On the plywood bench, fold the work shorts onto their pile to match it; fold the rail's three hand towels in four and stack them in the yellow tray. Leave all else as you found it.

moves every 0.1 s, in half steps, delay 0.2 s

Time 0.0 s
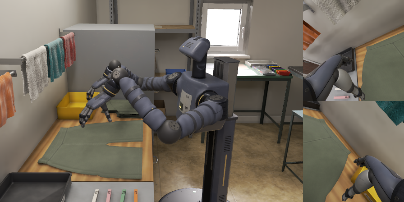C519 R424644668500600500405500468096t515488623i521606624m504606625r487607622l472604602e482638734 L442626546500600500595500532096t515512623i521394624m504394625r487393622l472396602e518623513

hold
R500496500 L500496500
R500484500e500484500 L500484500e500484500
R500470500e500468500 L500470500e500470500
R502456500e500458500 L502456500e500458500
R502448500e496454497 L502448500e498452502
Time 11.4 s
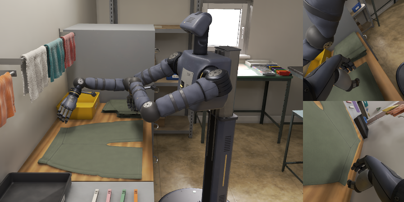C519 R380666642463593498498497400037t515522624i521573625m504574625r488574622l472576609e468627695 L481661664500600499509499400035t515477624i521427625m504427625r488426622l473424609e500620563

R484528498 L518552533500510500500t500501500
R490520499 L513540522500508500500
R494510497 L505520511
R498504500 L502508502
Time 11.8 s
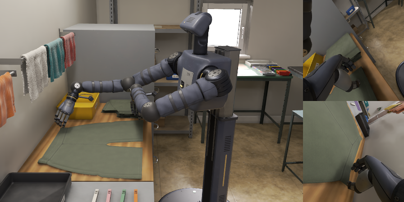C519 R377672641462593498499497400038t515520624i521573625m504574625r488574622l472576609e467626689 L484672671500600500501500400038t515479625i521427625m504427625r488426622l473424609e501625570

hold
hold
R502510500 L500506500
R504518501 L500514500
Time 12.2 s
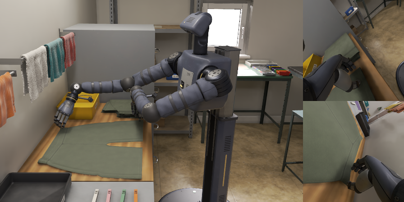C519 R376672641462593498499497400038t515520624i521573625m504574625r488574622l472576609e466626689 L485673671500600500501500400038t515479625i521427625m504427625r488426622l473424609e502626571

R506522499 L500518500
R506520499 L498518500
R504512499
hold
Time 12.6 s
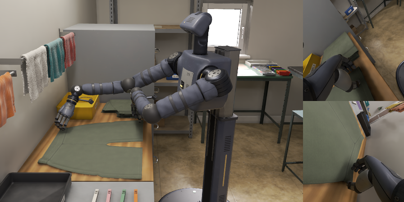C519 R377677641462593498499497400038t515520624i521573625m504574625r488574622l472576609e467628689 L484676671500600500501500400038t515479625i521427625m504427625r488426622l473424609e503627571

hold
L502500500
R500502500 L500502500
R498504500
L500502500
hold
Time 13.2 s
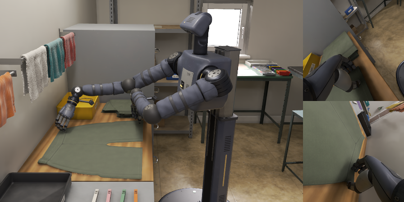C519 R377677641462593498499497400038t515520624i521573625m504574625r488574622l472576609e467628688 L484677672500600500501500400038t515479625i521427625m504427625r488426622l473424609e503628571

L500502500
R500502500i501501500 L500502500
R498504500
Rr500497500l500497500 L500502500t500498500i500502500m500502500r500503500l500502500
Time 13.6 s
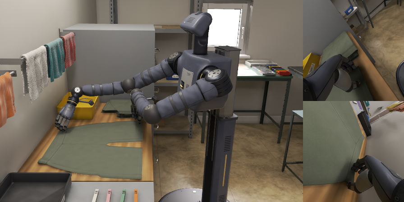C519 R377678641462593498499497400038t515520624i521573625m504574625r488574622l472576609e467628688 L484677672500600500501500400038t515479625i521427625m504427625r488426622l473424609e503628571

Rt501511498i500495499m500497499r500494500l500494500 Lt501491499i500504500r500506500l500505500
R500504500t502521495i499490498m500494498 L500502500t501481496i500509499m500504499l500505500
Rt503528492i499486497m500492498 L500502500t502478494i500511498m500506499r500505500l500505500
R500504502t502518495m500494499r500497500l501497500 Lt501488497i500507499r500504500l500504500
